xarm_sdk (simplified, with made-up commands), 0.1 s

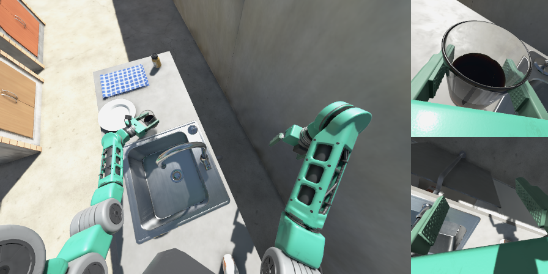R 540 -185 272, 0 0 -100, 0 -100 0, 104. L 453 500 87, 93 -14 -33, -15 -99 0, 76. Base. Camera 249 27 810, 32 17 -93, 48 -88 0
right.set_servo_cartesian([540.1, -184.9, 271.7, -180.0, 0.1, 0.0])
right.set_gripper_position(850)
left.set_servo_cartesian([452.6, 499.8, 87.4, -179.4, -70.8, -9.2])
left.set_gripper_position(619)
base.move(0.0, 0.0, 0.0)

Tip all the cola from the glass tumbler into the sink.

right.set_servo_cartesian([540.4, -184.7, 271.2, -180.0, 0.0, 0.0])
left.set_servo_cartesian([409.7, 454.0, 90.3, -174.0, -71.1, -24.9])
left.set_gripper_position(543)
base.move(-0.1, -0.1, 0.0)
